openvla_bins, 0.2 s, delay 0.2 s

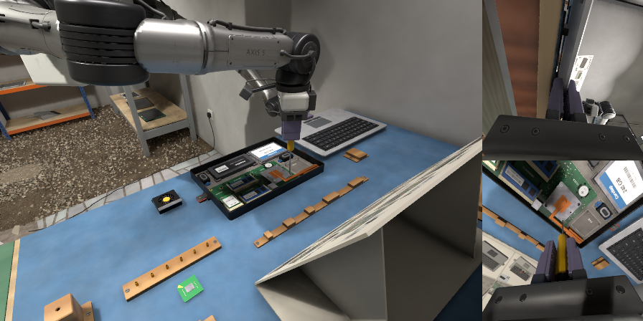R 114 -65 590, 6 84 54, 4 -54 84, 16. L 244 -154 942, 55 42 -72, -6 -84 -54, 5. Base. Camera 406, -7 -84 -54

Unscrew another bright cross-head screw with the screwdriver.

128 126 127 132 180 161 0 128 128 128 128 128 128 0 128 128 128
